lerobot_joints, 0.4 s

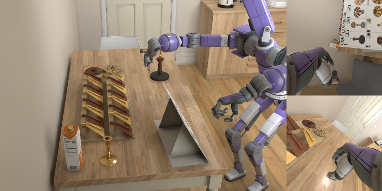R joints 116 44 -75 50 -136 107 -76, 594 -499 181, 0 0 -100, -30 -96 0, 45, tips 15 17 124, 24 77 125, 6 77 125, -10 40 66. L joints 146 42 -124 43 -38 43 96, 752 395 333, 56 30 -78, -56 83 -9, 9, tips 17 -29 107, 18 -64 107, 6 -43 75, -10 -40 66. Torso joints 359. Base. Camera 1628 1267 1147, -43 -75 -50, -87 49 1
{"right_j1.pos": 115.7, "right_j2.pos": 44.0, "right_j3.pos": -75.4, "right_j4.pos": 49.5, "right_j5.pos": -135.8, "right_j6.pos": 107.3, "right_j7.pos": -75.6, "right_grip.pos": 47, "right_thumb_x.pos": 15.1, "right_thumb_y.pos": 16.5, "right_thumb_z.pos": 124.4, "right_index_x.pos": 23.6, "right_index_y.pos": 76.8, "right_index_z.pos": 125.4, "right_middle_x.pos": 6.3, "right_middle_y.pos": 77.2, "right_middle_z.pos": 125.2, "right_ring_x.pos": -10.1, "right_ring_y.pos": 40.3, "right_ring_z.pos": 66.2, "left_j1.pos": 146.4, "left_j2.pos": 42.1, "left_j3.pos": -124.2, "left_j4.pos": 43.1, "left_j5.pos": -37.7, "left_j6.pos": 42.6, "left_j7.pos": 96.2, "left_grip.pos": 10, "left_thumb_x.pos": 17.3, "left_thumb_y.pos": -29.5, "left_thumb_z.pos": 106.5, "left_index_x.pos": 17.8, "left_index_y.pos": -64.5, "left_index_z.pos": 107.4, "left_middle_x.pos": 6.2, "left_middle_y.pos": -43.5, "left_middle_z.pos": 74.6, "left_ring_x.pos": -9.6, "left_ring_y.pos": -40.0, "left_ring_z.pos": 66.0, "t1.pos": 358.8, "forward.pos": 0.0, "left.pos": 0.0, "turn_left.pos": 0.0}

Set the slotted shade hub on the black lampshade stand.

{"right_j1.pos": 115.7, "right_j2.pos": 43.9, "right_j3.pos": -75.4, "right_j4.pos": 49.3, "right_j5.pos": -135.8, "right_j6.pos": 107.2, "right_j7.pos": -75.7, "right_grip.pos": 48, "right_thumb_x.pos": 15.2, "right_thumb_y.pos": 16.3, "right_thumb_z.pos": 124.4, "right_index_x.pos": 23.7, "right_index_y.pos": 76.6, "right_index_z.pos": 125.4, "right_middle_x.pos": 6.3, "right_middle_y.pos": 77.1, "right_middle_z.pos": 125.3, "right_ring_x.pos": -10.1, "right_ring_y.pos": 40.3, "right_ring_z.pos": 66.6, "left_j1.pos": 146.4, "left_j2.pos": 42.1, "left_j3.pos": -124.3, "left_j4.pos": 43.2, "left_j5.pos": -37.8, "left_j6.pos": 42.5, "left_j7.pos": 96.3, "left_grip.pos": 10, "left_thumb_x.pos": 17.3, "left_thumb_y.pos": -29.4, "left_thumb_z.pos": 106.6, "left_index_x.pos": 17.6, "left_index_y.pos": -64.1, "left_index_z.pos": 107.6, "left_middle_x.pos": 6.1, "left_middle_y.pos": -43.4, "left_middle_z.pos": 74.6, "left_ring_x.pos": -9.5, "left_ring_y.pos": -40.0, "left_ring_z.pos": 65.6, "t1.pos": 358.9, "forward.pos": 27.8, "left.pos": -61.8, "turn_left.pos": -1.0}
